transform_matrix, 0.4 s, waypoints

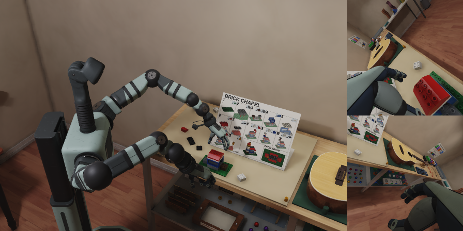R 513 -271 333, 0 -1 -100, 100 8 -1, 45, tips 12 10 104, 19 68 105, 5 68 105, -8 34 55. L 631 187 139, 0 -4 -100, -86 51 -2, 81, tips 13 8 104, 20 -87 105, 5 -87 105, -8 -35 52. Base. Camera 427 -1229 1335, -1 81 -58, 100 -1 -2
right matrix: -0.084 0.996 -0.005 0.513 0.996 0.084 -0.005 -0.271 -0.005 -0.005 -1.000 0.333; gripper: 0.045; thumb: 0.012 0.010 0.104; index: 0.019 0.068 0.105; middle: 0.005 0.068 0.105; ring: -0.008 0.034 0.055
left matrix: -0.511 -0.859 -0.005 0.631 -0.859 0.511 -0.037 0.187 0.034 -0.015 -0.999 0.139; gripper: 0.081; thumb: 0.013 0.008 0.104; index: 0.020 -0.087 0.105; middle: 0.005 -0.087 0.105; ring: -0.008 -0.035 0.052
base: 0.000 0.000 0.000

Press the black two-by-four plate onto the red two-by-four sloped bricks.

right matrix: -0.084 0.996 -0.005 0.513 0.996 0.084 -0.005 -0.270 -0.004 -0.006 -1.000 0.333; index: 0.019 0.069 0.105; middle: 0.005 0.069 0.105; ring: -0.008 0.033 0.054
left matrix: -0.511 -0.860 -0.007 0.631 -0.859 0.510 -0.036 0.187 0.035 -0.012 -0.999 0.147; gripper: 0.078; thumb: 0.012 0.007 0.104; index: 0.020 -0.084 0.105; middle: 0.005 -0.084 0.105; ring: -0.008 -0.034 0.055
